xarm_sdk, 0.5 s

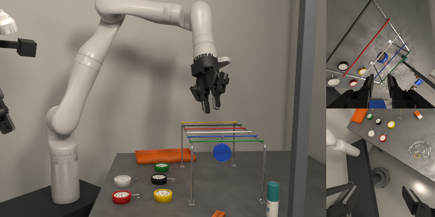R 402 3 273, -21 40 -89, 92 -21 -32, 85. L 516 538 243, 35 -35 -87, 91 -8 40, 30. Camera 945 -211 355, -62 77 -15, 78 63 -1
right.set_servo_cartesian([401.8, 2.6, 272.5, -160.4, -19.0, 70.5])
right.set_gripper_position(849)
left.set_servo_cartesian([515.7, 538.2, 243.0, 155.4, 16.8, 77.5])
left.set_gripper_position(296)

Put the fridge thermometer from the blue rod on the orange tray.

right.set_servo_cartesian([401.7, 2.7, 272.5, -160.3, -19.0, 70.5])
left.set_servo_cartesian([533.2, 541.4, 228.7, 164.3, 25.3, 99.5])
